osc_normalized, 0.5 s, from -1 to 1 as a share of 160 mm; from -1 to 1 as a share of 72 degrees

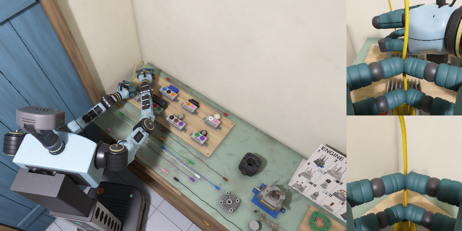R 800 -171 103, 94 26 -22, 26 -96 0, 0, tips 19 -5 110, 19 7 110, -19 6 110, -19 -5 110. L 667 -129 104, 85 -48 -21, -49 -87 0, 0, tips 19 5 110, 19 -7 110, -19 -5 110, -19 6 111. Base. Camera -314 -578 1408, 51 11 -85, 16 -99 -3

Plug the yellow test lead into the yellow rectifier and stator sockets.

[0.001, -0.002, -0.006, 0.000, 0.000, 0.000, 1.00, 0.000, 0.014, -0.010, 0.000, -0.025, -0.015, 0.000, -0.018, -0.014, 0.000, 0.015, -0.014, -0.005, -0.004, -0.010, 0.000, 0.000, 0.000, 1.00, 0.000, -0.016, -0.012, 0.000, 0.027, -0.020, 0.000, 0.021, -0.020, 0.000, -0.023, -0.020, 0.000, 0.000, 0.000]
